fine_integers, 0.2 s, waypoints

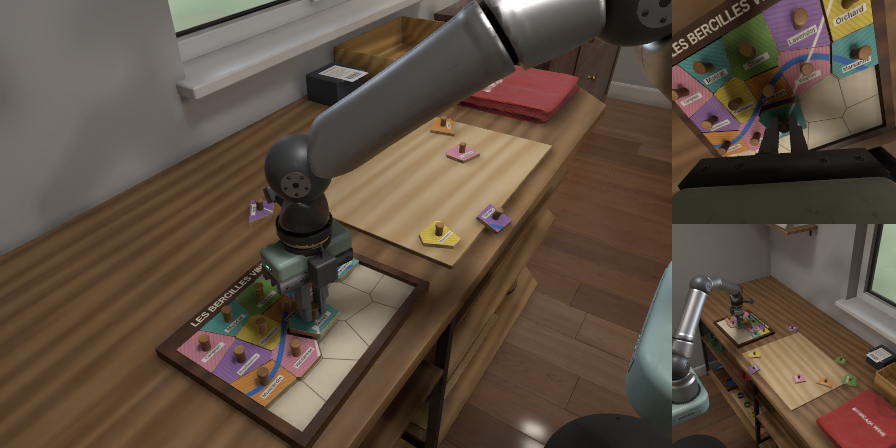R 516 368 49, 0 0 -100, -29 -96 0, 13. Camera 175 722 555, 51 -62 -60, -79 -61 -4
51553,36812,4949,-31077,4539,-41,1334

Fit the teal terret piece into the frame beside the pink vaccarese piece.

51569,36712,4750,-31023,4670,-167,0
